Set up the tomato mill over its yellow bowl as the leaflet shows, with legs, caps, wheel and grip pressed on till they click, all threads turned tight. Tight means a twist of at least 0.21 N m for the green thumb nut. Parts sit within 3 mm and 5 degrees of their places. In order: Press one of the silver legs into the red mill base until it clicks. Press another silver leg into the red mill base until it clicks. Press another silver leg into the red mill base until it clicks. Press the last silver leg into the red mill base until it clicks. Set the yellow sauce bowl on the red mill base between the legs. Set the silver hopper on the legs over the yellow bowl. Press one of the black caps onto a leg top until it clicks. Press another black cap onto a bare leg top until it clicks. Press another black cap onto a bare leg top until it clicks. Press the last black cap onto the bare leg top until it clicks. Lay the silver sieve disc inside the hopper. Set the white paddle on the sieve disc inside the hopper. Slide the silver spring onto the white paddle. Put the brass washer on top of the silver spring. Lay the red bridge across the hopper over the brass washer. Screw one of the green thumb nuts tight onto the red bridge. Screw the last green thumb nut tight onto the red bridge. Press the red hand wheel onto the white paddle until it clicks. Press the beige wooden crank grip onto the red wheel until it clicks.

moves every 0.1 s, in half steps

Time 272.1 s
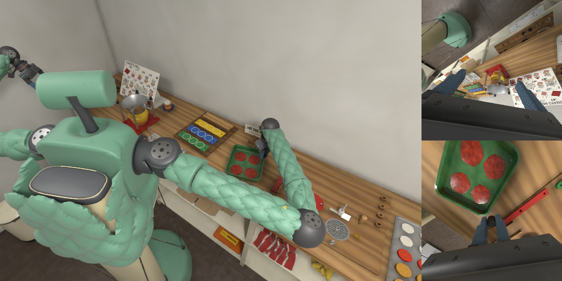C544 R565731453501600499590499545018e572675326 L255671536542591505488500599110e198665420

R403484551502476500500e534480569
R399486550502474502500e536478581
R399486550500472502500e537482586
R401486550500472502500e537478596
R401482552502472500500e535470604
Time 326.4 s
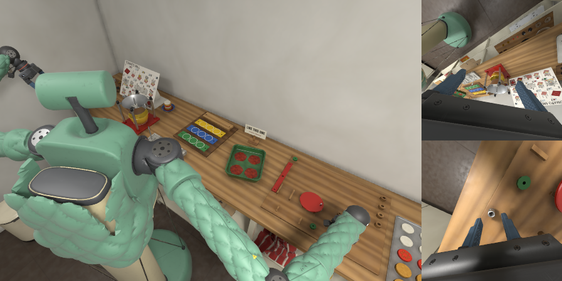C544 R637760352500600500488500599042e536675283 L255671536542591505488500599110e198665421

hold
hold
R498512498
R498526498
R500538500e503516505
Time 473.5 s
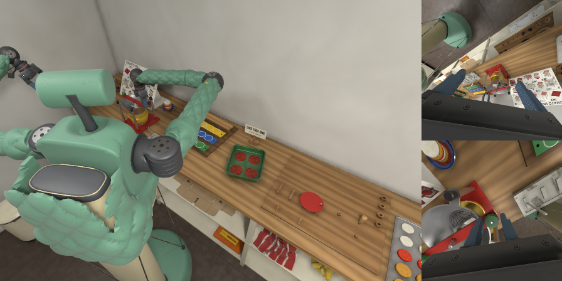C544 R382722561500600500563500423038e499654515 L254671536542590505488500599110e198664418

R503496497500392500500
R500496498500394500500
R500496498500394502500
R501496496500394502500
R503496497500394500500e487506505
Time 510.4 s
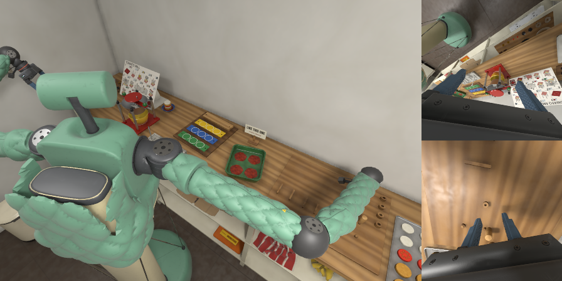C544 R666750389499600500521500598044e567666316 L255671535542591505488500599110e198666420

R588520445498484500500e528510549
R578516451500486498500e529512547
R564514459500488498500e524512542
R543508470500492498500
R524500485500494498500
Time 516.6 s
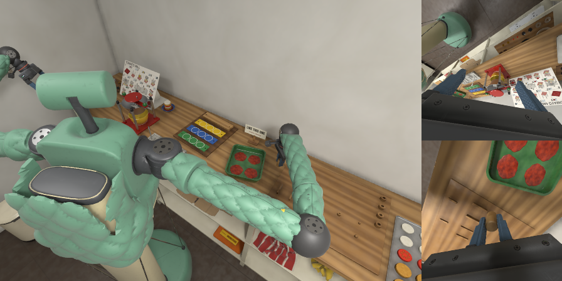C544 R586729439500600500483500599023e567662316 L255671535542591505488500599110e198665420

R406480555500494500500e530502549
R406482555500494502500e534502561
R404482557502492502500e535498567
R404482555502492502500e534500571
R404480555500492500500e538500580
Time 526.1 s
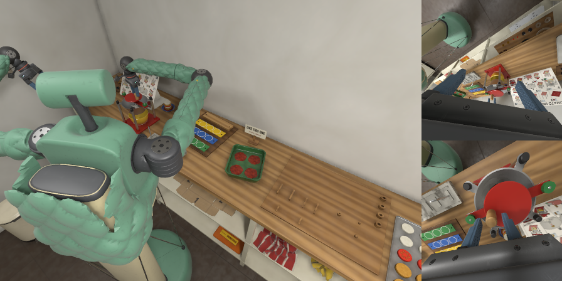C544 R368706572500600500432500573044e484652520 L254671536542590505488500599110e198665419

R498422491
R474426470
R448438448
R427462431
R424476426
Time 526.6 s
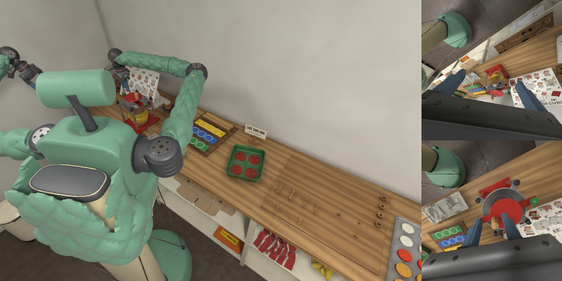C544 R358691563500600500432500573044e478644520 L254671535542590505488500599110e198666419

R431486430
R445488443
R464492459
R479494475
R492496488
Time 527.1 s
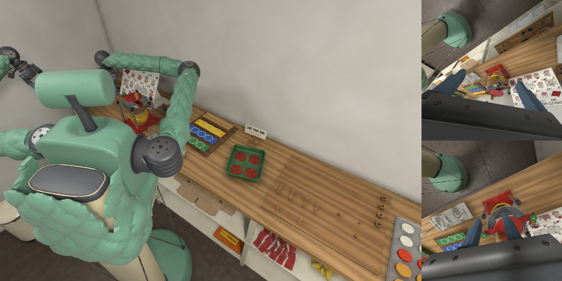C544 R344689550500600500432500573044e468642522 L254671536542590505488500599110e198665419

R499496494
hold
hold
hold
hold
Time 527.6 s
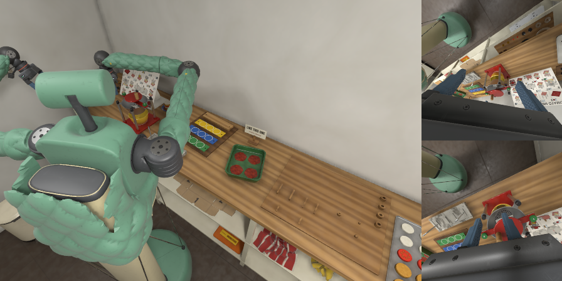C544 R344689550500600500432500573044e468642522 L254671536542590505488500599110e198665419

hold
hold
hold
hold
hold
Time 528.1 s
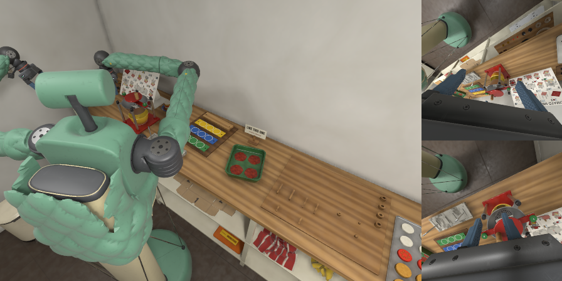C544 R344689550500600500432500573044e468642522 L254671535542590505488500599110e198665419

done
